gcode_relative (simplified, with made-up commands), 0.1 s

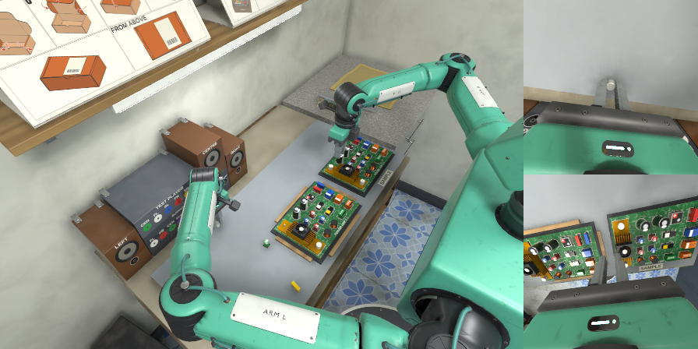R 483 -261 167, 0 0 -100, 0 -100 0, 15. L 697 135 35, -1 0 -100, 0 100 0, 15. Base. Camera 199 467 867, 45 -52 -73, -78 -62 -4

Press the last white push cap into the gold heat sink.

T1 G91 G1 X0.3 Y0.1 Z-0.1
T2 G91 G1 X-7.2 Y-5.1 Z9.9 A0.0 B0.0 C0.0 S0.1
